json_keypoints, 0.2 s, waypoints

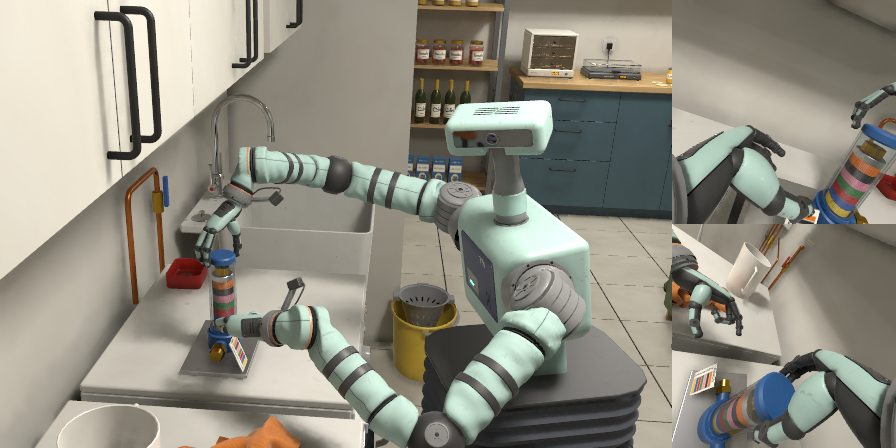R 635 -123 223, 0 -1 -100, 84 55 -1, 63, tips 13 1 104, 20 77 105, 5 77 105. L 613 20 149, 14 -90 -40, -99 -15 0, 41, tips 13 -3 104, 12 -76 105, 5 -37 62. Base. Camera 642 1285 832, -16 -92 -36, -99 16 2
{"right": {"points": [635.0, -122.1, 343.1, 600.4, -146.0, 223.3, 669.7, -100.7, 222.8], "thumb": [12.7, 1.4, 104.4], "index": [20.2, 76.7, 105.5], "middle": [5.3, 76.8, 105.5]}, "left": {"points": [596.4, 128.8, 197.3, 583.5, 15.7, 148.7, 643.3, 25.0, 148.8], "thumb": [12.5, -3.1, 104.3], "index": [12.5, -75.8, 105.2], "middle": [5.3, -36.6, 62.2]}, "base": [0.0, 0.0, 0.000]}

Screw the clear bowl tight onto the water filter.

{"right": {"points": [636.0, -121.9, 342.0, 622.7, -155.1, 222.2, 649.1, -89.9, 221.8], "thumb": [12.6, 7.3, 104.4], "index": [20.2, 70.1, 105.4], "middle": [5.3, 68.9, 105.5]}, "left": {"points": [595.2, 129.3, 196.7, 583.9, 15.9, 148.6, 643.0, 25.8, 148.7], "thumb": [12.5, -2.3, 104.4], "index": [12.6, -75.5, 104.9], "middle": [5.3, -37.0, 61.2]}, "base": [0.0, -0.1, -0.001]}
